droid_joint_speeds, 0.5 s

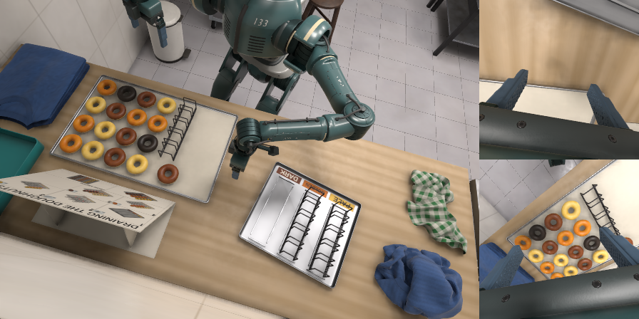R joints 140 42 -109 104 -51 97 -121, 377 -176 1107, 0 0 -100, 0 100 0, 110. L joints 102 56 -99 103 96 -89 -28, 460 270 905, 0 0 -100, 96 27 0, 86. Torso joints 307. Base. Camera 795 430 1738, -38 -19 -91, -61 78 9

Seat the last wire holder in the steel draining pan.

[0.00, 0.00, 0.00, 0.00, 0.00, 0.00, 0.00, 0.00, -0.05, -0.78, 0.07, -0.14, 0.06, 0.07, 0.74, 0.22, -0.002, 0.000, 0.000, 0.000]
